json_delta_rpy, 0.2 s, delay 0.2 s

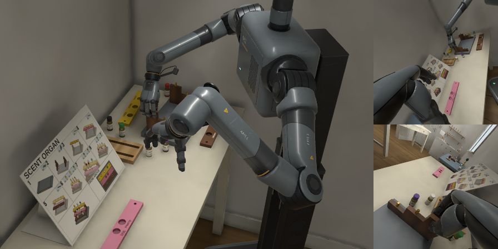R 383 -361 119, -7 4 -100, 47 88 0, 6, tips 17 34 124, 24 57 126, 6 57 124, -13 54 121. L 432 302 455, 1 0 -100, -36 93 -1, 96, tips 17 13 122, 29 -106 123, 6 -107 125, -18 -107 121. Base. Camera 617 1311 1308, -18 -79 -59, -98 19 4

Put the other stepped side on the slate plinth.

{"right": {"position": {"x": 1.9, "y": -1.7, "z": -0.9}, "grip": 0.00}}
